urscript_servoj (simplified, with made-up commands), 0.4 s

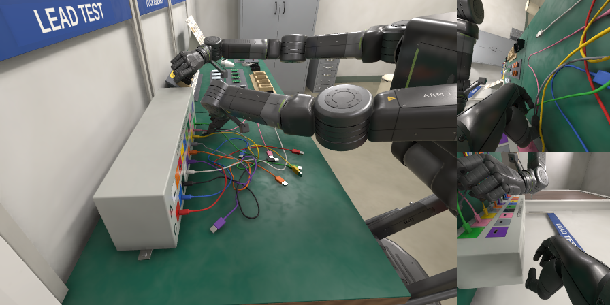R joints 83 41 -67 40 149 -58 -132, 736 -308 173, 80 29 -52, -9 92 37, 6, tips 17 31 106, 18 62 108, 6 43 74, -10 40 66, -21 39 59. L joints 84 -15 -79 29 112 -55 -107, 601 -215 30, 45 -31 -84, 56 83 0, 7, tips 18 -31 106, 18 -62 108, 7 -43 74, -10 -40 66, -22 -39 59. Torso joints 222. Base. Camera 569 512 431, -2 -83 -56, -100 4 -2
right: servoj([1.4553, 0.7205, -1.1676, 0.7006, 2.5920, -1.0109, -2.3114])
right: rq_move(238)
right: set_thumb([0.017, 0.031, 0.106])
right: set_index([0.018, 0.062, 0.108])
right: set_middle([0.006, 0.043, 0.074])
right: set_ring([-0.010, 0.040, 0.066])
right: set_little([-0.021, 0.039, 0.059])
left: servoj([1.4588, -0.2599, -1.3857, 0.5055, 1.9523, -0.9525, -1.8616])
left: rq_move(237)
left: set_thumb([0.018, -0.031, 0.106])
left: set_index([0.018, -0.062, 0.108])
left: set_middle([0.007, -0.043, 0.074])
left: set_ring([-0.010, -0.040, 0.066])
left: set_little([-0.022, -0.039, 0.059])
set_torso([0.222])
set_base([0.000, 0.000, 0.0000])

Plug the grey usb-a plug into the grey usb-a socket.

right: servoj([1.4574, 0.7224, -1.1681, 0.7035, 2.5913, -1.0100, -2.3091])
right: rq_move(239)
right: set_thumb([0.017, 0.031, 0.107])
right: set_middle([0.006, 0.043, 0.073])
left: servoj([1.4613, -0.2603, -1.3976, 0.5051, 1.9631, -0.9485, -1.8615])
left: set_middle([0.007, -0.044, 0.073])
left: set_little([-0.021, -0.039, 0.060])
set_base([0.000, 0.000, 0.0001])
